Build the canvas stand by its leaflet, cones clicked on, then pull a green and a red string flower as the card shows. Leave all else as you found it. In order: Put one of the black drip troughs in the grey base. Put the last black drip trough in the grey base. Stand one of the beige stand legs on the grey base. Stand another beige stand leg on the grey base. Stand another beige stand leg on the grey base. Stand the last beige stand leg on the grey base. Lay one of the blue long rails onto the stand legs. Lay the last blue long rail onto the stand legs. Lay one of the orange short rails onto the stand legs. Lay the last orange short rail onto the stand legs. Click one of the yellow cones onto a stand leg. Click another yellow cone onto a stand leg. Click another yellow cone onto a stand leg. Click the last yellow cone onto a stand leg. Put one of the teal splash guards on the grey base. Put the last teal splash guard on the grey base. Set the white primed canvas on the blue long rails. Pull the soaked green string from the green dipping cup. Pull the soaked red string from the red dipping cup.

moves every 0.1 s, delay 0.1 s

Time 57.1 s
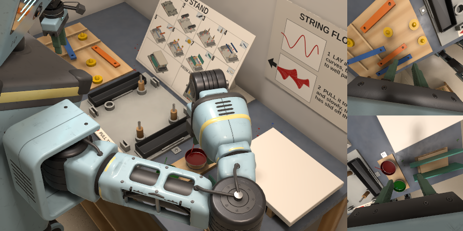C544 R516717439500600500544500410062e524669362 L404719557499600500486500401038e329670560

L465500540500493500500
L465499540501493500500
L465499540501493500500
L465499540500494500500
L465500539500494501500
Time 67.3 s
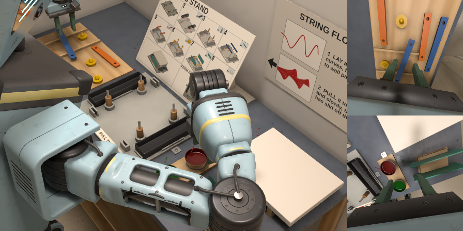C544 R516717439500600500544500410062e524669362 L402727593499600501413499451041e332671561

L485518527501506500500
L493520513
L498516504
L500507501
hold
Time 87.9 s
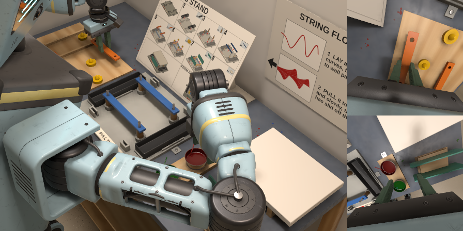C544 R516717439500600500544500410062e524669362 L437738581501600502424501435021e361677565

L514480473499484500500
L517488468500482500500
L520493463500482500500
L521496460499481500500
L521496460499481500500
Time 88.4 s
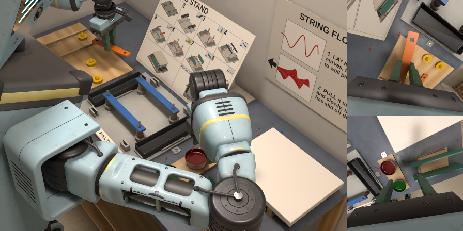C544 R516717439500600500544500410062e524669362 L445727565500600502445502417021e368674565

L521496459500481499500e523498496
L521496459500482499500e526497494
L521496460499482500500e527498493
L521497460499481500500
L520497459499481500500
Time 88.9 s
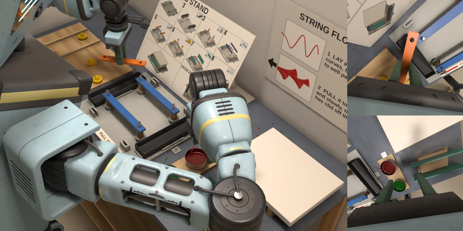C544 R516717439500600500544500410062e524669362 L457725542500600501477501403021e382673562

L521495459500481499500
L521496460500481499500
L521496460499482500500
L520496460499482500500
L520496460499482499500e530495481
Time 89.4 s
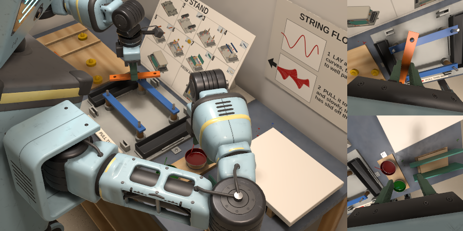C544 R516717439500600500544500410062e524669362 L468723520500600501513501401021e400674554

L521497460500481499500e531495478
L521496461500481500500
L520497461499482500500
L519498463499483499500
L515505471500486499500
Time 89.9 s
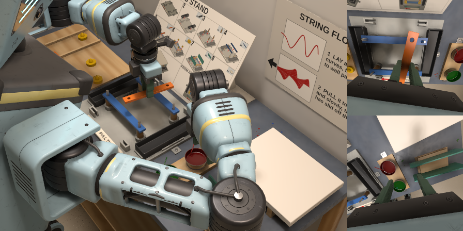C544 R516717439500600500544500410062e524669362 L479721498500600501546501411021e416673542

L510511481500490499500
L505516489
L502517495500499500500
L501511498
hold
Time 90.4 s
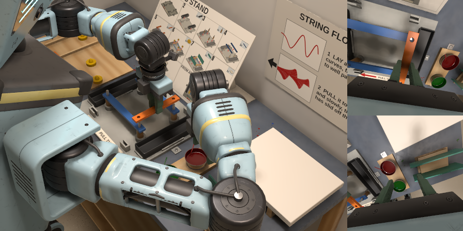C544 R516717439500600500544500410062e524669362 L484727488501600501560501420021e423677534

hold
L499500501
hold
L500501500
L500502500500500501500
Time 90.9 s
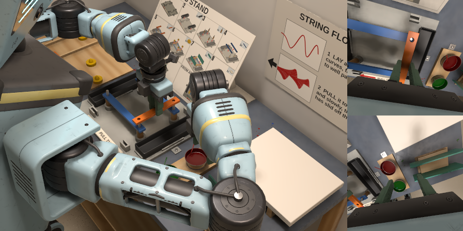C544 R516717439500600500544500410062e524669362 L484728488501600501560501420021e423678534

L499503500
L499504500
L500504501
L500504501
L500507500
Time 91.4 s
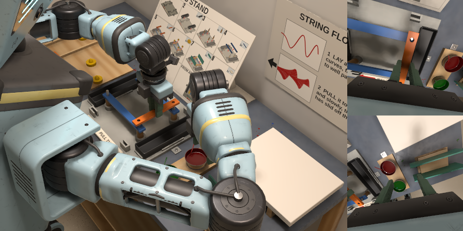C544 R516717439500600500544500410062e524669362 L484730488500600501560501420021e423678534

L500510500e500501500
L500510500
L500509500
L500506500
hold
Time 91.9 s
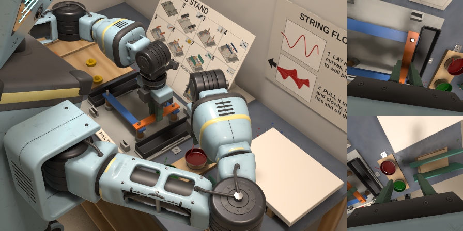C544 R516717439500600500544500410062e524669362 L484734488500600501560501420021e422680534

hold
L500502500500500500513
hold
hold
hold
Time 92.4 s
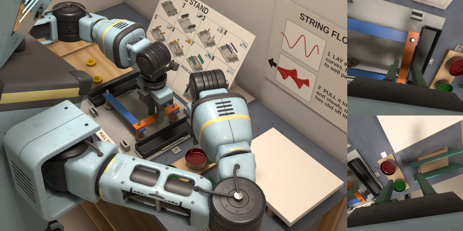C544 R516717439500600500544500410062e524669362 L484735488499600501560501420034e423680534

L499493501
L497481503
L491476509500503500506
L482480518500510500500
L474488526500515500500
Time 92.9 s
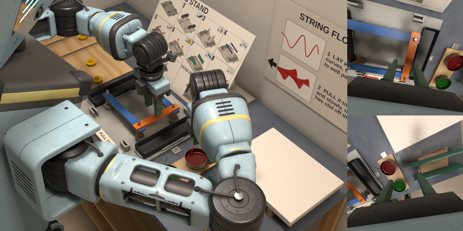C544 R516717439500600500544500410062e524669362 L481728491500600501556501417040e421677536

L468495531500517500500
L466499533500518500500e464497530
L466501534500519501500e462496528
L466500534500518501500
L466501533500518501500
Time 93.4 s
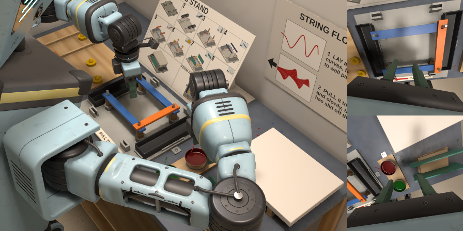C544 R516717439500600500544500410062e524669362 L464726509500600501526501403040e403675552

L466500533501518501500
L466500533501518501500
L466500534500518501500
L466501534500518500500e454496512
L466501534500518500500e454495509
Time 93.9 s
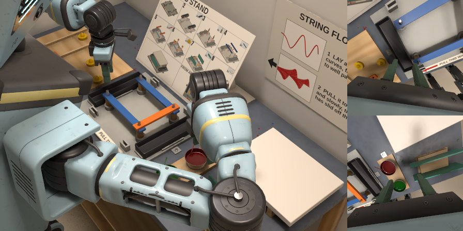C544 R516717439500600500544500410062e524669362 L445726527500600501491501400040e379675562

L466500533500518501500e455496506
L466500533500518501500
L466500534501518501500
L466500533501518501500
L466500533500518500500
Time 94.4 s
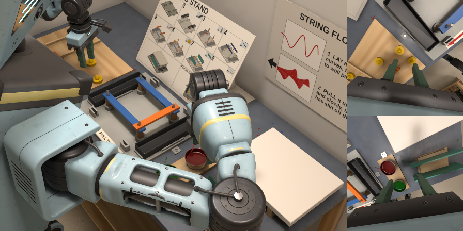C544 R516717439500600500544500410062e524669362 L424726548500600501455501411040e349673565

L467500533500518500500
L466500534500518501500
L468503532500518501500e467494491
L471507528501518500500
L477513523501515500500
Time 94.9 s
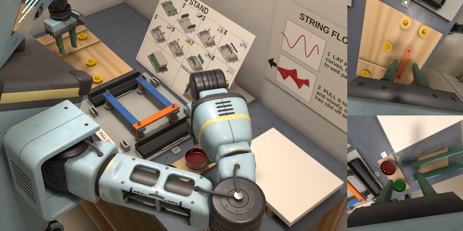C544 R516717439500600500544500410062e524669362 L408727564500600501430500429040e332672561

L483521517500509501500
L490524511500504501500
L495522505
L498515502
L499507500
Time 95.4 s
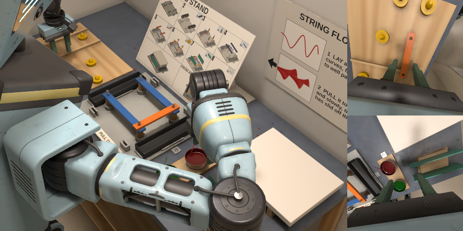C544 R516717439500600500544500410062e524669362 L401737570499600501422500438040e325674559

hold
hold
hold
L500504500502499501500
L499509499504498503500
L499514498504498504500
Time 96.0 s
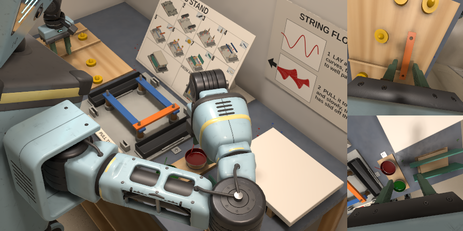C544 R516717439500600500544500410062e524669362 L401739570499600502422500437040e325674559

L499515498504498503500
L500514499
L500512500
L500507500
L500502500
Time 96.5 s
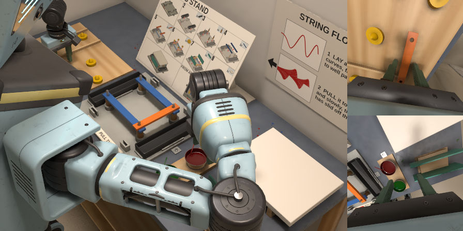C544 R516717439500600500544500410062e524669362 L400747570494600507424500435040e328677559

hold
L500500500500499500472
hold
hold
hold
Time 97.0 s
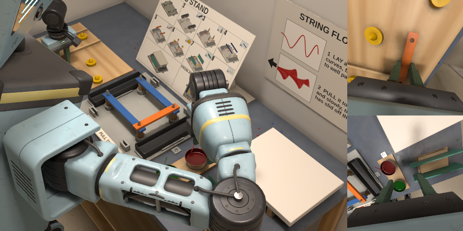C544 R516717439500600500544500410062e524669362 L400747570494600507424500434021e328677559

L500498500
L502488498
L504478496
L509476492500494500500
L515480488500487500500e513493506
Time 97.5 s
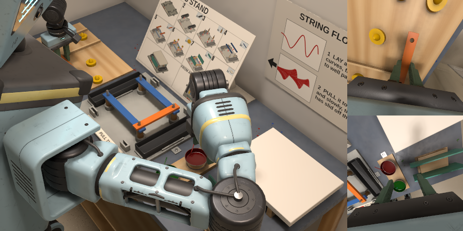C544 R516717439500600500544500410062e524669362 L401742569495600507424501435021e328676560

L520487485500484499500e520495507
L522490483500483499500e521502506
L523492481499483499500e522503506
L524493481499483498500e523500506
L524493481500483498500
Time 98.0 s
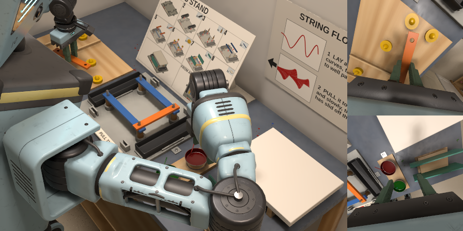C544 R516717439500600500544500410062e524669362 L412734560494600505446501416021e338675563

L523492481500483499500
L523493481499483499500
L523493482499482498500
L523493481500482498500
L523492481500483499500
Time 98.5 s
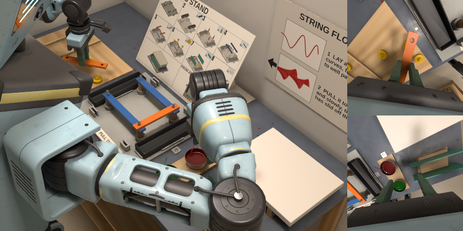C544 R516717439500600500544500410062e524670362 L425730550495600503477502403021e352676565

L524492482500483499500
L524492482500483498500
L523493481500483498500
L523493481499483499500e527496497
L523492482499483499500
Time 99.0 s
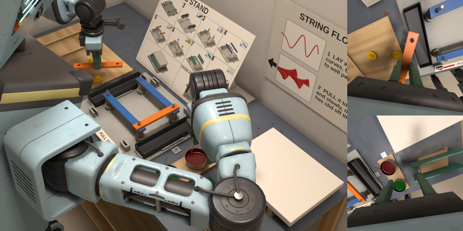C544 R516717439500600500544500410062e524670362 L437726540497600503510503401021e367676565

L523492482500483498500
L523494481500483498500
L523493482500483499500
L522494483500483499500
L520497484500484498500
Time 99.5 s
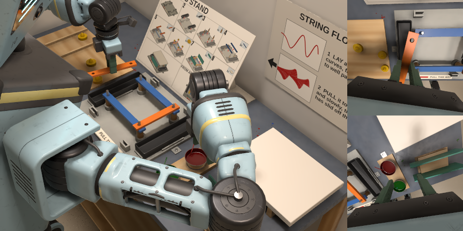C544 R516717439500600500544500410062e524669362 L452722528498600501545502411021e385675561

L516503488499487498500
L511509491499492499500
L507514495500496500500
L503516497e504504498
L501510499
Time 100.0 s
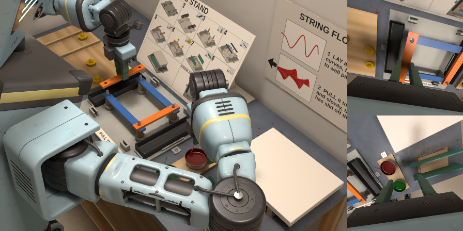C544 R516717439500600500544500410062e524669362 L458725523500600501559501420021e390677559

hold
hold
hold
L500502500
L500503501
L499503501
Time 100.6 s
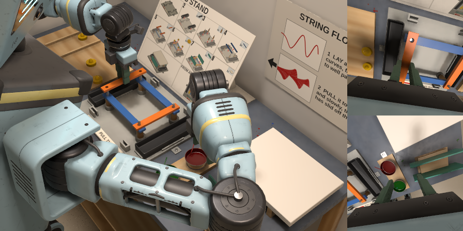C544 R516717439500600500544500410062e524669362 L458728523500600501560501420021e390677559

L499504500
L500505500
L500505500
L500507500
L500509500
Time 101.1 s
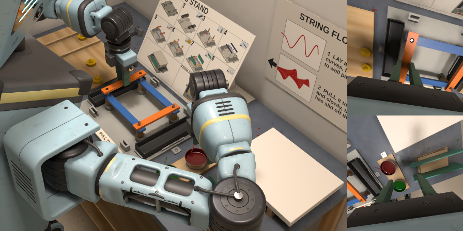C544 R516717439500600500544500410062e524669362 L458730523500600501560501420021e390679558

L500510500
L500510500
L500506500
hold
hold
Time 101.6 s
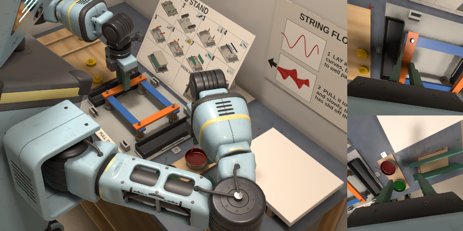C544 R516717439500600500544500410062e524669362 L458734523499600501560501420021e390681558

L500502500500500500513
hold
L500501500
hold
L498493502500500500495
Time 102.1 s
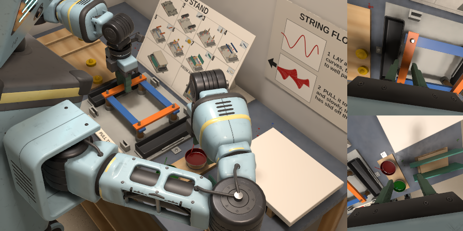C544 R516717439500600500544500410062e524669362 L458735523499600501560501420034e390681558

L494483506
L484483516
L472492528
L464500536
L461503539e450496511
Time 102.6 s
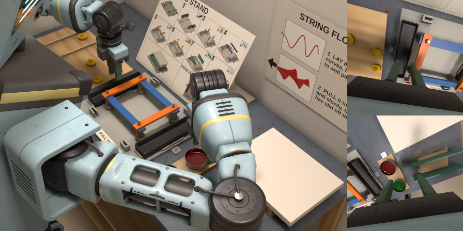C544 R516717439500600500544500410062e524669362 L449729532500600501560501420029e381679562

L464507536e454497507
L469512531e461502503
L478517522e472504501
L489520511
L496516504
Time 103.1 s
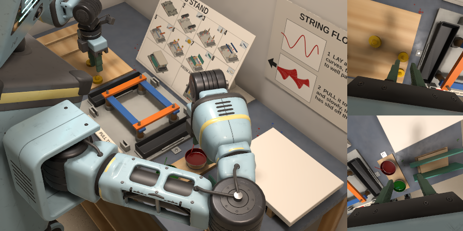C544 R516717439500600500544500410062e524670362 L433737549500600500560500420029e358680565

hold
L500502500
hold
hold
L500509500
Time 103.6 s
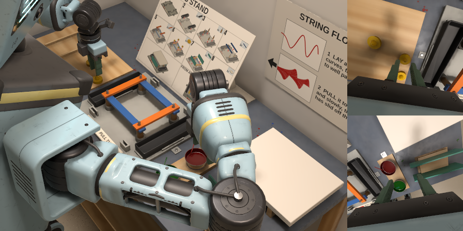C544 R516717439500600500544500410062e524669362 L433739549499600500560501420029e357680565

L500517500
L500519500
L500517501
L500510501
hold
